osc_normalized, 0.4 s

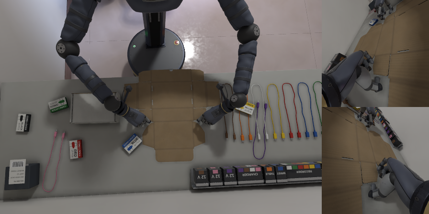R 626 -130 802, 7 10 -99, 58 80 13, 29, tips 16 16 107, 16 78 107, 6 44 74, -10 40 66, -21 39 59. L 649 216 801, 6 -11 -99, -47 87 -12, 29, tips 16 -16 107, 16 -78 107, 7 -43 74, -10 -40 66, -21 -39 59. Base. Camera 712 -42 1778, -14 2 -99, 9 100 1

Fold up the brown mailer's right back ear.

[0.003, 0.002, -0.027, 0.000, 0.000, 0.000, 0.38, 0.000, 0.000, 0.000, 0.000, 0.000, 0.000, 0.000, 0.000, 0.000, 0.000, 0.000, 0.000, 0.000, 0.000, 0.000, 0.001, 0.000, -0.025, 0.000, 0.000, 0.000, 0.39, 0.000, 0.000, 0.000, 0.000, 0.000, 0.000, 0.000, 0.000, 0.000, 0.000, 0.000, 0.000, 0.000, 0.000, 0.000, 0.000, 0.000, 0.000]
